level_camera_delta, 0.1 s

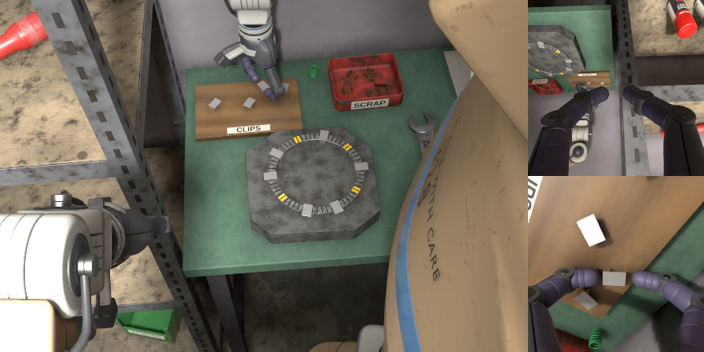R -55 884 789, 1 100 -2, -56 3 83, 31, tips 0 -24 130, 0 23 131. L -190 607 340, -4 83 56, -100 0 -7, 14, tips 0 15 146, 0 -15 147. Base. Camera 896, -5 83 55, 100 6 0

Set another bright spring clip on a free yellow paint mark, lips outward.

R500503500500500500493t500505500i500495500 L500500500500500500501t500500500i500500500 B500500500
